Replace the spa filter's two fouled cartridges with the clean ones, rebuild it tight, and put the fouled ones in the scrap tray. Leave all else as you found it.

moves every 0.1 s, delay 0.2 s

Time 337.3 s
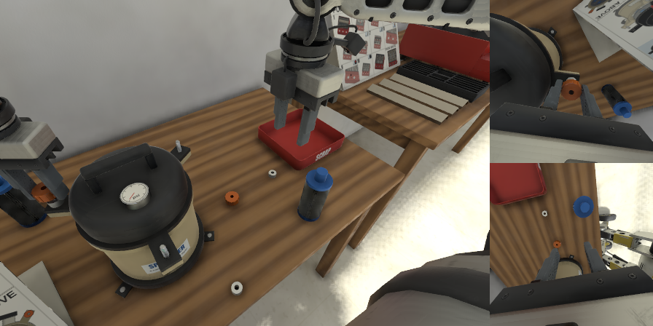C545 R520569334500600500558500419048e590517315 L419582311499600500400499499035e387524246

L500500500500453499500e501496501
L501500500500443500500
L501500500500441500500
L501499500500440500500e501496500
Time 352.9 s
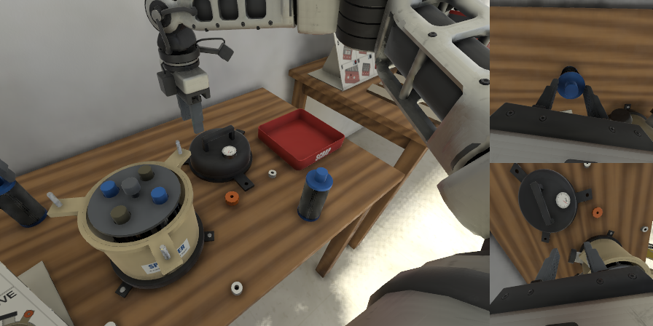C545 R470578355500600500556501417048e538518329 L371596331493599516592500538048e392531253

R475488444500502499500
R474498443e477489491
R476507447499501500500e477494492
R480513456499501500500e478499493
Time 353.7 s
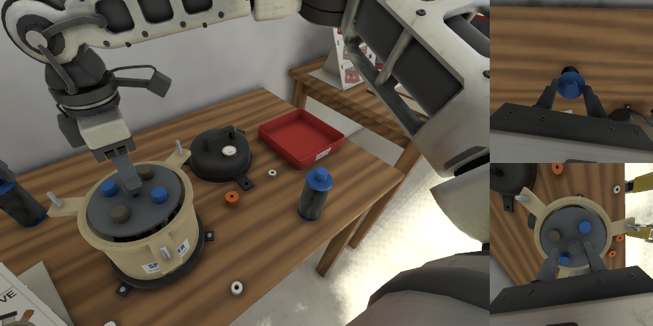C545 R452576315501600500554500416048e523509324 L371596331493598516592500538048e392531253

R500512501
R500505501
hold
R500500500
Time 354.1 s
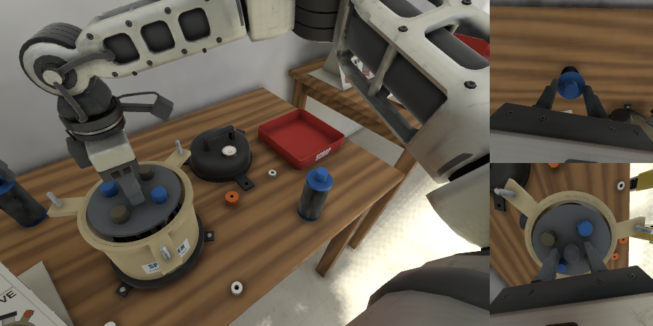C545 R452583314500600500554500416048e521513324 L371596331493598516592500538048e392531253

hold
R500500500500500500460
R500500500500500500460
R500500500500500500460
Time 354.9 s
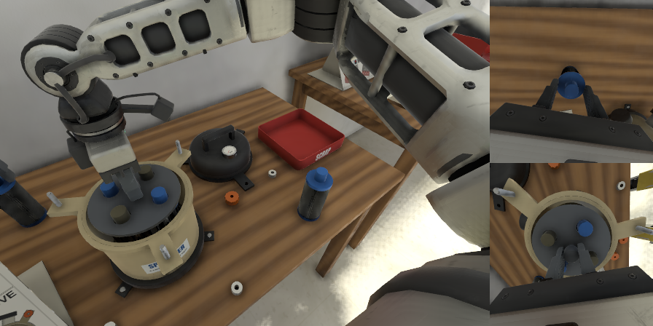C545 R452583314500600500554500416025e521513324 L371596331493598516592500538048e392531253

R502474500
R510479500
R523485500
R539490500
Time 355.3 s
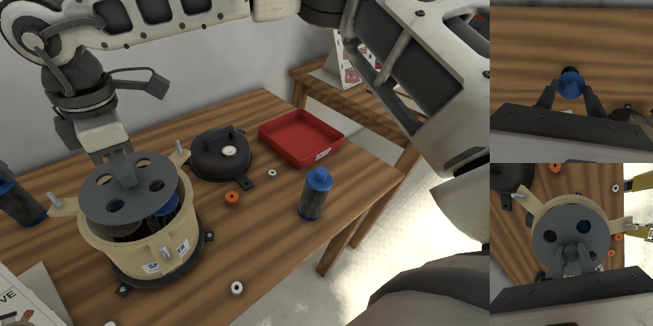C545 R452573314500600500554500416025e523509324 L371596331493598516592500538048e392531253

R552493500e551491507
R559497500e558495505
R562503499e560501502
R560511499e558508499
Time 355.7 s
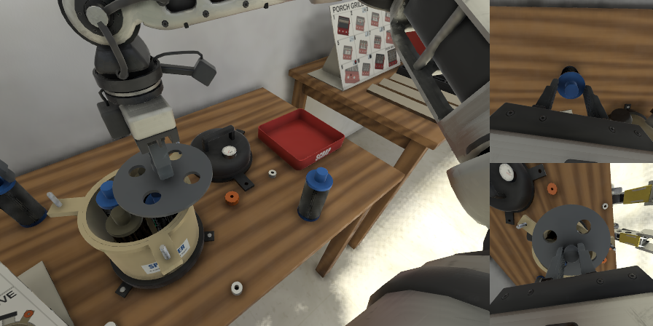C545 R470570314500600500554500416025e538506326 L371596331493599516592500538048e392531253

R555520500e554514497
R548531500e546519496
R540542500e536522496
R532550500
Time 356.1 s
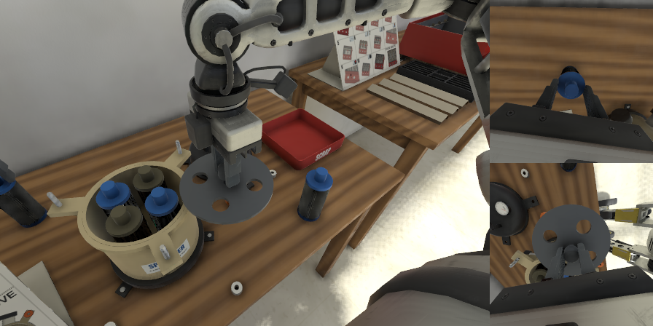C545 R495576314500600500554500416025e563509326 L371596331493599516592500538048e392531253

R524555500
R517558500
R512560501
R508555501e494522505
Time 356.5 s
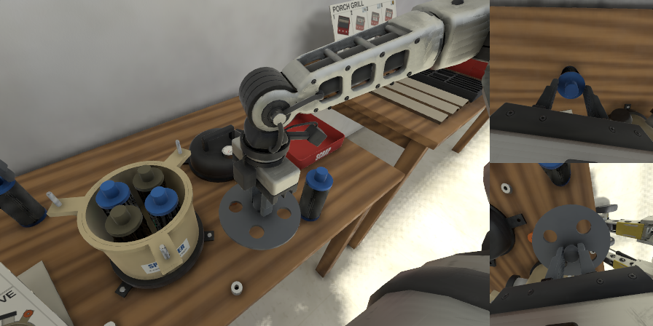C545 R507598313500600500554500416025e575519324 L371596331493598516592500538048e392531253

R505546500
R502534500
R501522500
R500511500e500510500
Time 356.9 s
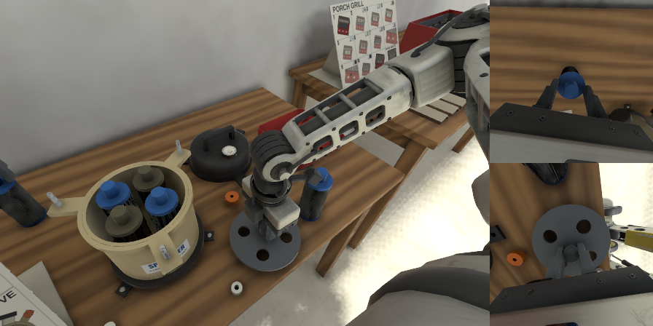C545 R511620314500600500554499416025e573530326 L371596331493598516592500538048e392531253

R500504500
hold
hold
hold
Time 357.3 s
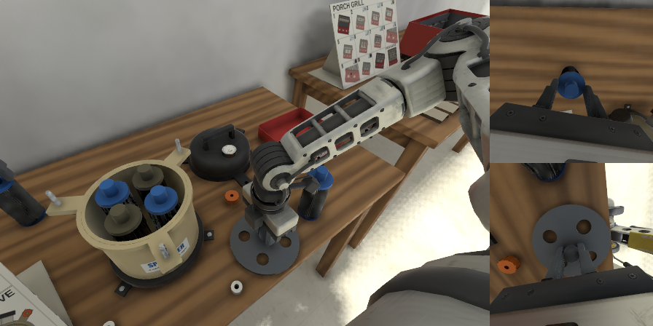C545 R510624314500600500554500416025e572534327 L371595331493598516592500538048e392531253

R500501500500500500523
hold
hold
hold
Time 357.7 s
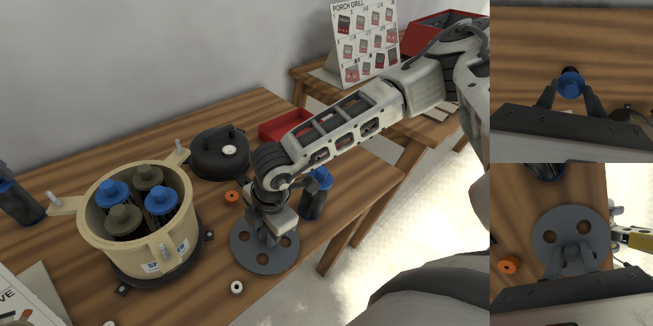C545 R511624314500600500554500416047e572534327 L371595331493598516592500538048e392531253

R500493500
R500481500
R496470499
R489465497
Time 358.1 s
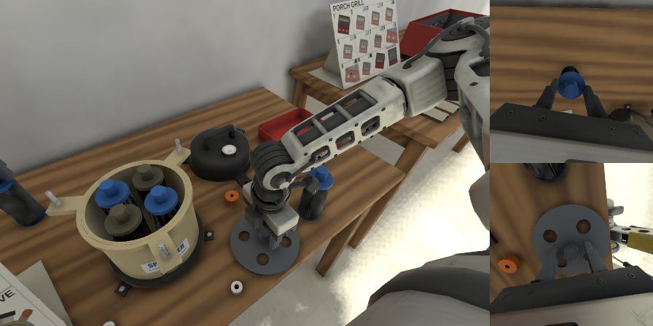C545 R511622314500600500554500416048e572533327 L371595331493598516592500538048e392531253

R481461496
R473455494e478476505
R466451492
R463451492
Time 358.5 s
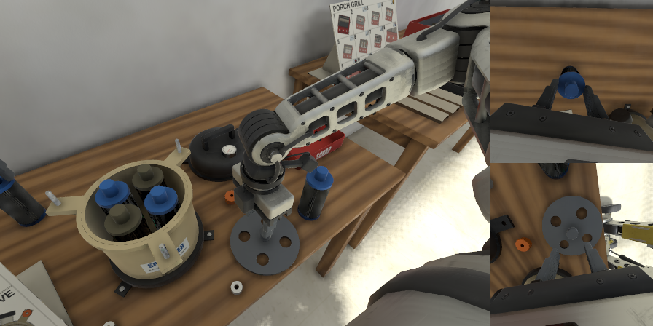C545 R505606312500600500554500416048e572527327 L371595331493598516592500538048e392531253

R461455492
R458457492
R454462491
R450468491e452482496
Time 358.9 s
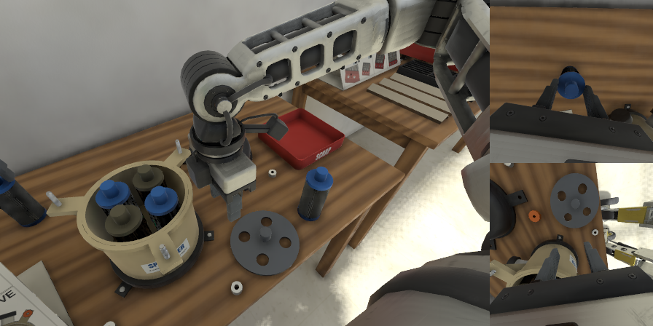C545 R489586309500600500554500416048e558517329 L371596331493598516592500538048e392531253

R446477491e448486493
R444488491e447492490
R449501491
R457512492
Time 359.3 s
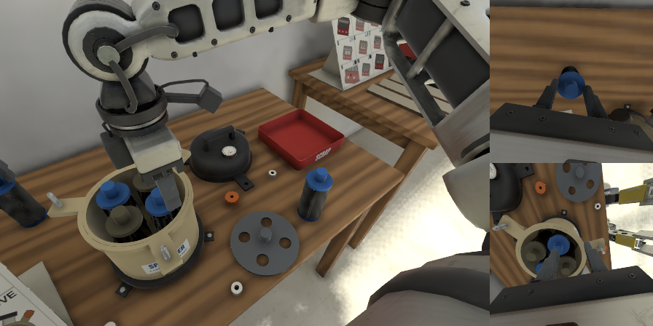C545 R467574305501600500554499416048e537510327 L371596331493598516592500538048e392531253

R470520495
R485526498
R495525500
R499520500
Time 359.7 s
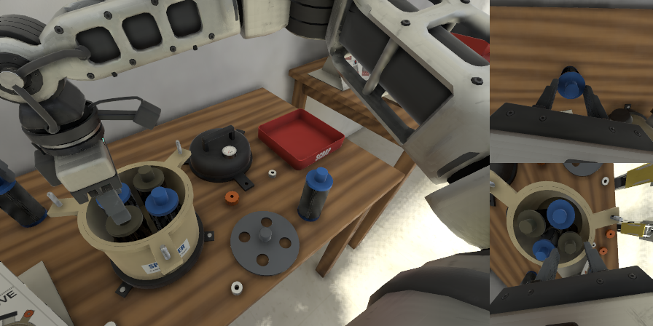C545 R450580302501600500554499416048e519512323 L371596331493598516592500538048e392531253

R500512501
hold
hold
hold
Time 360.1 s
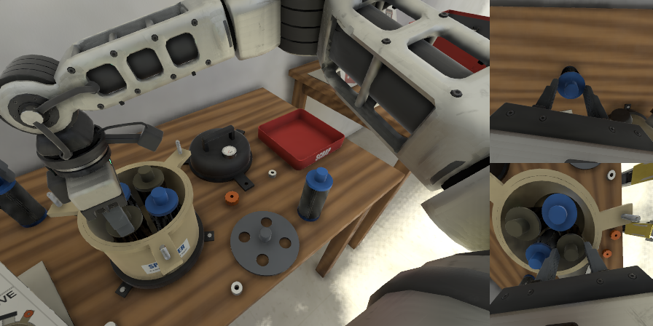C545 R450587302500600500554500416048e517516323 L371596331493598516592500538048e392531253

R500500500500500500460 L500500500500500500460
R500500500500500500460 L500500500500500500460
R500500500500500500460 L500500500500500500466
R500500500500500500477
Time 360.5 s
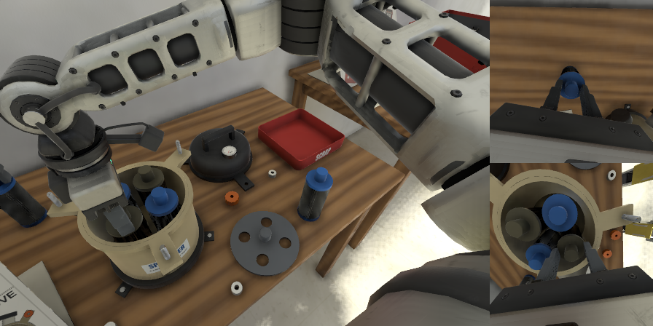C545 R450587303500600500554500416030e517517323 L371596331493598516592500538023e392531253

R500497500 L500497500
R500484500 L502484499
R500468500 L504468499
R500457500 L508452497
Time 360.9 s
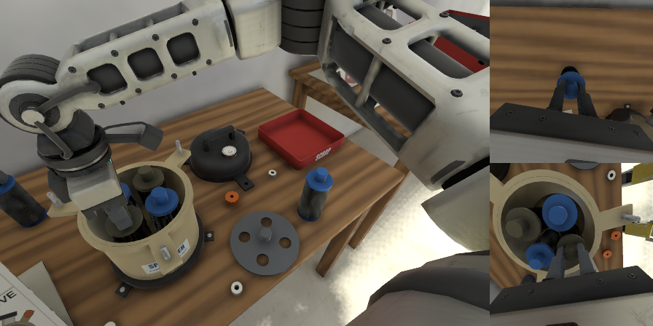C545 R450586302501600500554499416023e517516323 L371596331493599516592500538023e392531253

R500454500 L511443495
R500454500 L512439493500501500500e499467490
R500454500 L513439492500503500500
R500455500 L513442488500504500500
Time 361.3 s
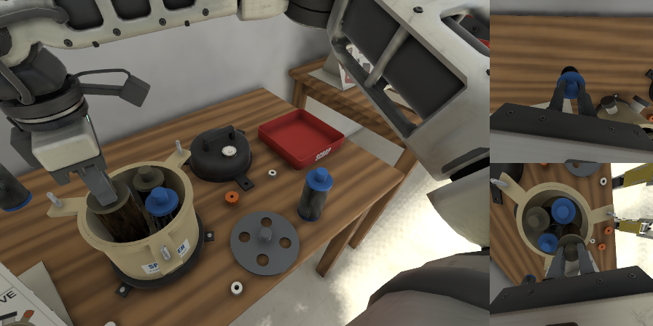C545 R450568303500600500554500416023e519509322 L375574329493598516592500538023e390522250

R501457500 L514447485500504499500
R504467502 L520459483500503499500
R509478508e511488499 L530471482500503500500e497481483
R523485521 L542481481499503500500
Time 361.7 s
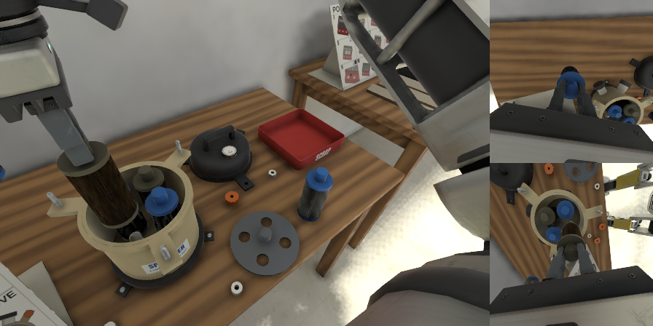C545 R450549303500600500554500416023e520501319 L381551324495598517594500533023e390510244

R536488531500501500500 L553487481499503500500
R545489539500503500500 L559492483500503500500
R548490542500504500500 L561494484500504500500e504489496
R549491543500505500500 L561496485500504499500e507488501
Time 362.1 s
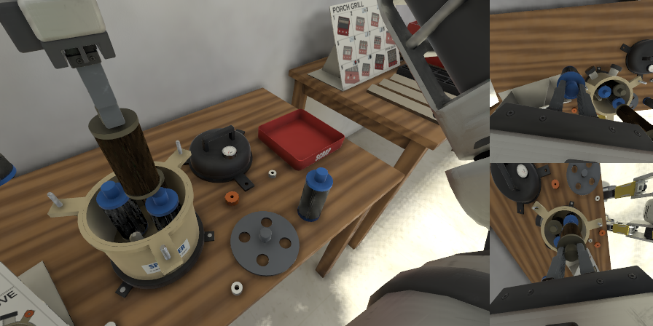C545 R462543312500600500553500415023e530498321 L400543315494598517596501529023e388503237

R549493543500505500500 L562498486499504499500e510488506
R549496544500505500500 L562499486500503499500e513488510
R549499544501504499500 L561500487500502500500e516488513
R547507544501504499500 L554502489e517489514
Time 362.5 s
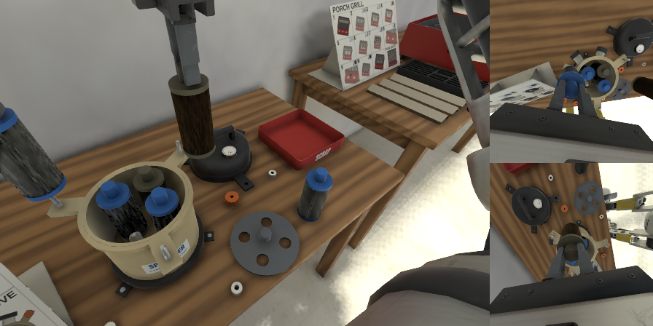C545 R483540331499600499547500412023e551501324 L426542309496598517597500524023e391499237

R545515544500505500500 L546504491e516491514
R544524542500505500500 L530508494e510496510
R542529540500505500500 L515511497e504500506
R541532539500505500500 L505508499
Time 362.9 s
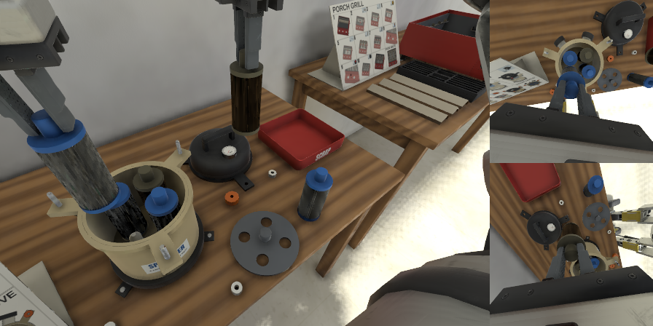C545 R503544349500600500541500409023e566507324 L447543304496598517597501522023e398494243

R542532539500505499500
R543531539501505499500
R543530539501504500500
R543530539501503500500
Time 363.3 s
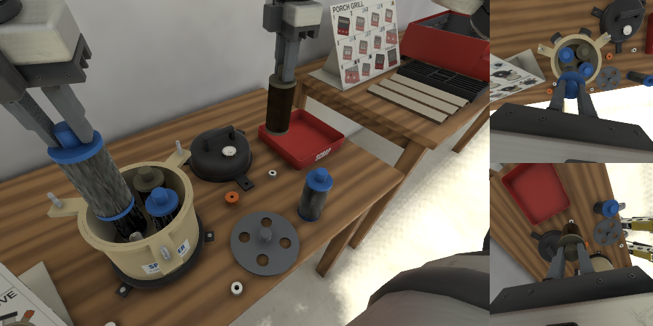C545 R521558366500600499534499406023e576515323 L450546303496598517597500522023e399494245

R542530538500502500500e502511501
R540530537e496508503
R537528534
R526524524
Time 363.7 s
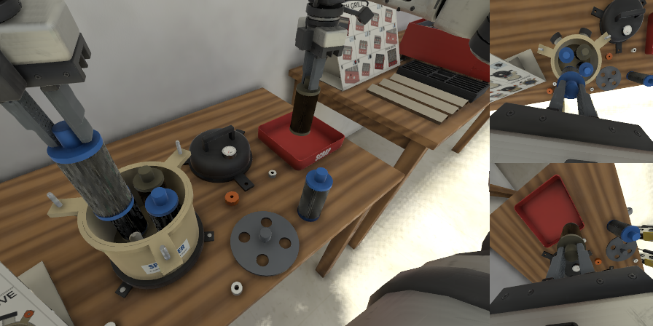C545 R540571383500600499530499405023e580521322 L450546303496598517597500522023e399494245

R514518514
R505510506 L500500499
hold
hold
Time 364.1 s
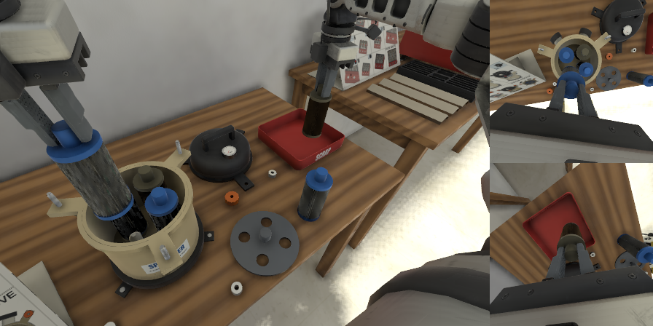C545 R550580392500600500530500405023e577525324 L450545303496598517597500522023e399494245

hold
hold
hold
R498505500 L500506500
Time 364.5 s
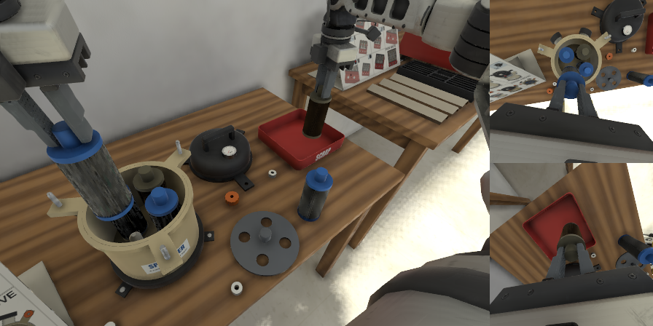C545 R550581392500600500530500405023e577525324 L450546303496598517597500522023e399494245

R498511501 L500514499
R498518501 L500523499
R499521500 L500529500499501499500
R500523500 L500532500
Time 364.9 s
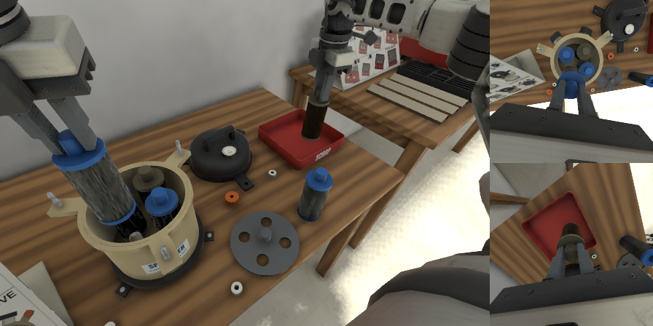C545 R550584392500600500530500405023e576526325 L450549303496598517597500522023e399495245

R500522500 L500533500500500500500e497510505
R500518500 L500533499
R500512499 L500532499
R500506500 L500533500
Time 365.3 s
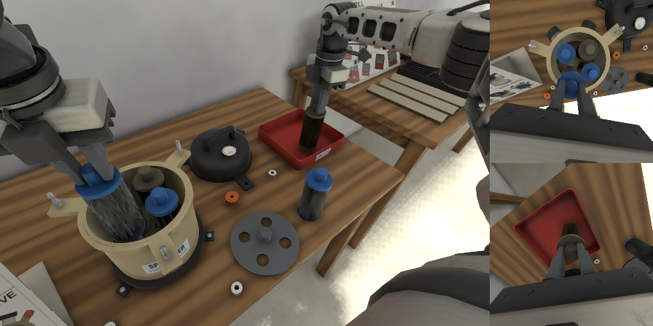C545 R550594392500600500530500405023e576530325 L450564303496599516598500522023e397500247

L500532500
R500500500 L500531500
L500529500e501512507
L500523500e501508505
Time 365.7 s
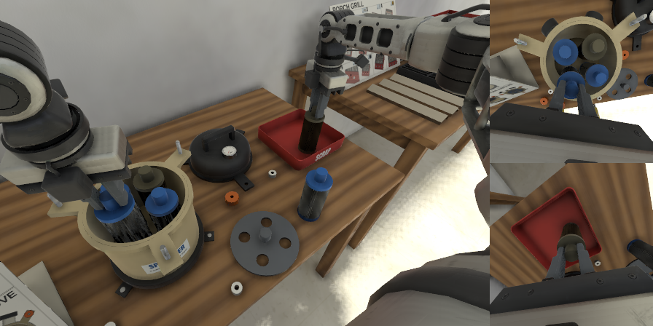C545 R550596392500600499530500405023e575531325 L450578303496599517598500522023e396506250

L500515499e501505503
L501507499
hold
hold
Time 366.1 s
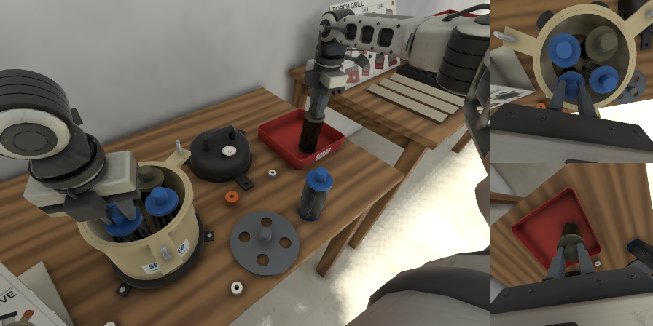C545 R550596392500600500530500405023e576531325 L450586303496599516598500522023e396510253

hold
R500500500500500500525 L500501500500500500525
hold
hold
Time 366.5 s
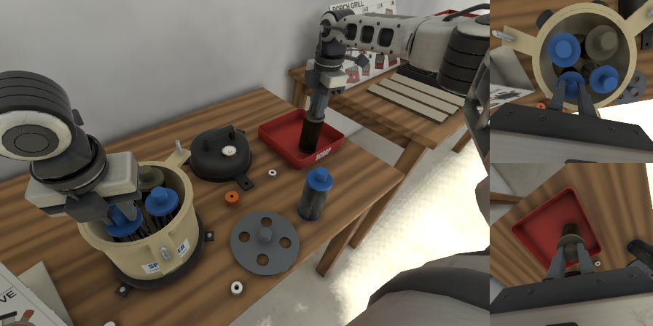C545 R550596392500600500530500405023e576531325 L450586303496599517598500522023e397510253

hold
R500494500 L500493501
R500483500 L499481501
R496477497 L498475496
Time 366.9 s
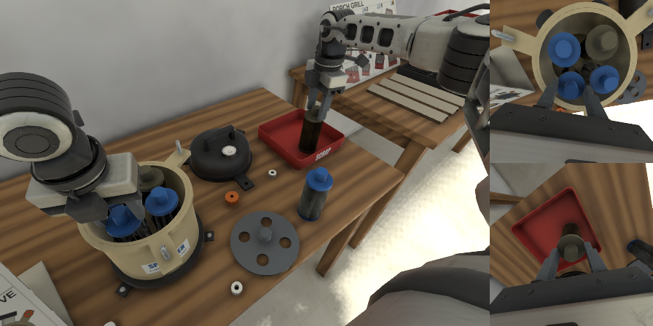C545 R550596392500600500530500405048e576531325 L450586303496599516598500522048e397510253

R488480492 L497478488
R475483484500500501500 L495487478499500500500
R462482476499500502500 L491497467498499499500
R454481470499500503500e501489499 L488511458496498499500e482502476
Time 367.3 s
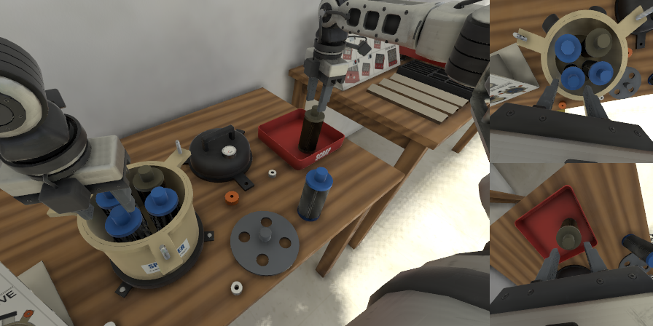C545 R546587390500600500530500405048e577528325 L449577300496599517598500522048e395507249

R450481468499500504500 L487526455494497499500e483508479
R449482467499500504500 L489539459493496498500e484517485
R449482467498500504500 L491549467493496498500e486526493
R449481467498500503500 L492555476493497498500e492530502
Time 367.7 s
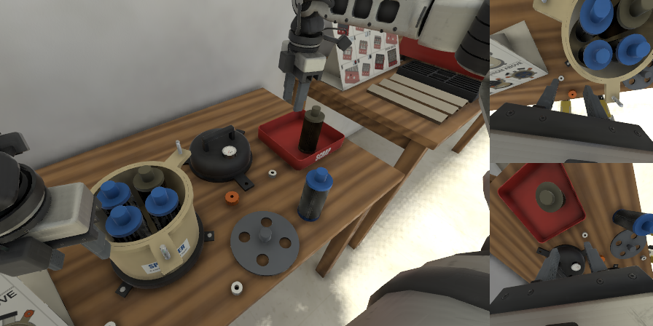C545 R526579377495600499530501405048e578524324 L444584282497599510597500525048e388507240

R449482467498500503500 L494558484494497498500e496532507
R450483466499500504500 L496552491496498499500e500530510
R451486466499500504500 L498541496498499500500e501525509
R451492464498500504500 L499526499e501515506
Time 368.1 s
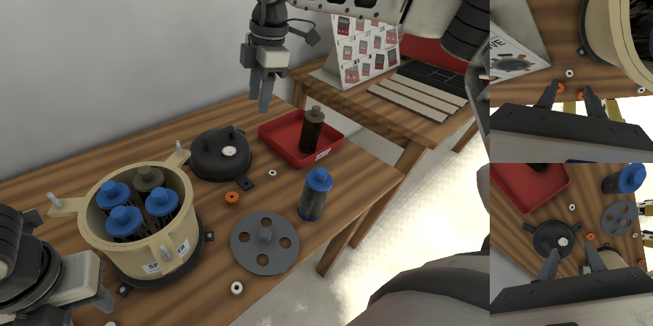C545 R507572365491600497530500405048e572521326 L441605274500600502596499530048e384520240

R451501463498500504500 L500511500
R451509462499500503500 L500502500
R451512462499500503500
R450512463499500504500
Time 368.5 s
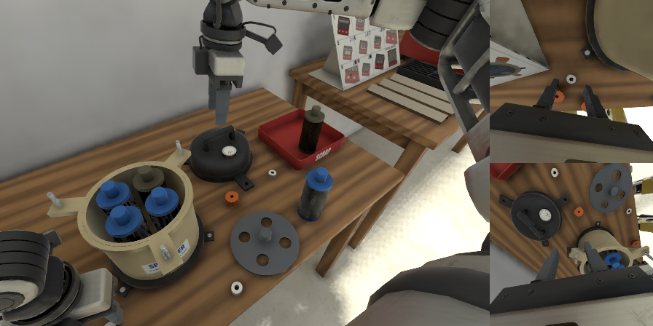C545 R483570348485599495530500405048e562518328 L440617272500600500595500531048e385527243

R451513464499500504500e462502502
R456513467e463499499
R464512473
R476514482
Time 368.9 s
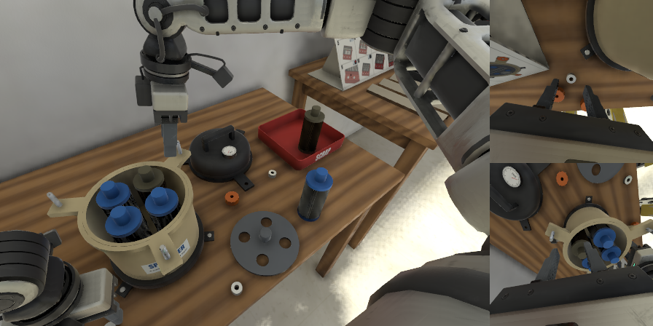C545 R462575332481598494530500405048e546519330 L440617272500600500595500530048e385527243

R488519491
R496521497
R499518499
R500511500
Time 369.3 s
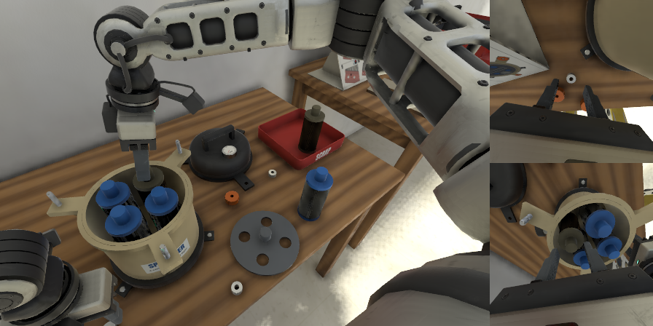C545 R453582325481598494530500405048e536520330 L440617272500600500595500530048e385527243

R501505501
hold
R500500500
hold
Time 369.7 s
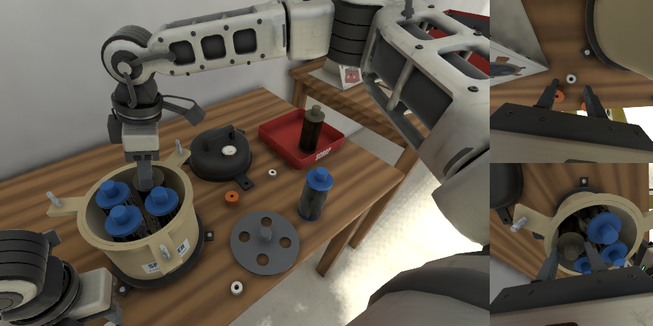C545 R453586325480598494530500405048e535523330 L440617272500600500595500530048e385527243

R500500500500500500460
R500500500500500500460
R500500500500500500467
hold
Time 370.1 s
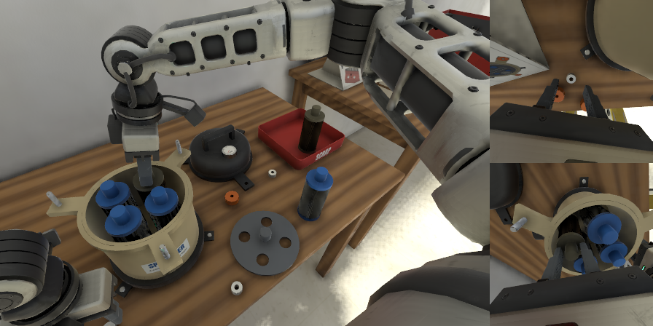C545 R453586325480598494530500405023e535523330 L440617272500600500595500531048e385527243

R500492500 L500505500
R500477500 L500514500
R500464500 L500520499
R500457500 L500521500
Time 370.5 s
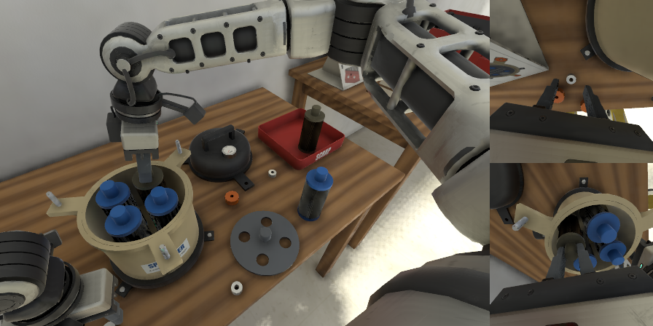C545 R453584325481598494530500405023e535522330 L440618272500600500595500530048e385527243

R500456500 L500519500
R500456500 L500514500
R500456500 L500508500
R500456500
